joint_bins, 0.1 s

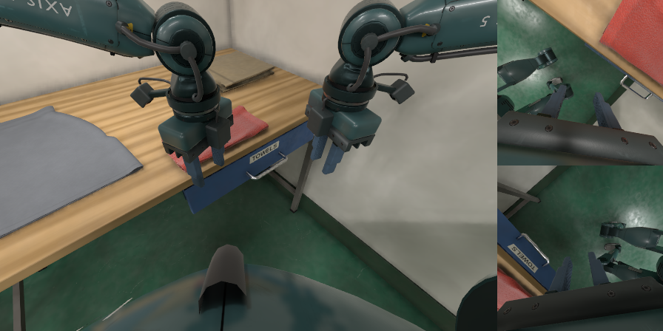R joints 132 43 -121 120 -64 77 140, 372 -172 910, -1 -1 -100, -97 -26 1, 30. L joints 131 19 -117 110 -56 69 130, 369 44 908, -1 1 -100, 82 -57 -1, 50. Torso joints 253. Base. Head -5 46. Camera 109 -7 1182, 69 -6 -72, -9 -100 0

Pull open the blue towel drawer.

125 131 127 131 118 121 122 70 128 128 128 128 128 128 128 116 128 128 128 128 128 128
